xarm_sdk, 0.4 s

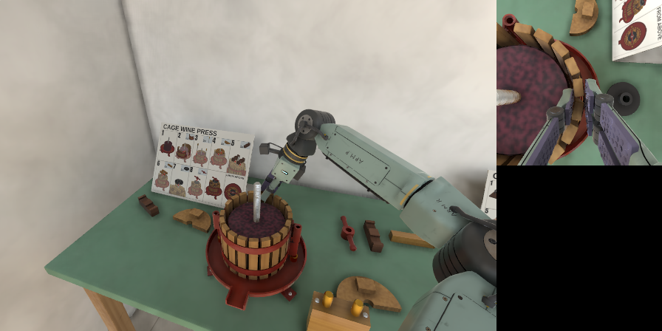R 779 140 201, 2 44 -90, 100 1 3, 14. Base. Camera 243 27 615, 82 26 -51, 30 -95 0
arm.set_servo_cartesian([779.1, 140.4, 201.4, 178.3, -25.9, 91.1])
arm.set_gripper_position(101)
base.move(0.0, 0.0, 0.0)

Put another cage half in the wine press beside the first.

arm.set_servo_cartesian([775.3, 141.0, 201.2, 178.8, -26.0, 91.1])
arm.set_gripper_position(2)
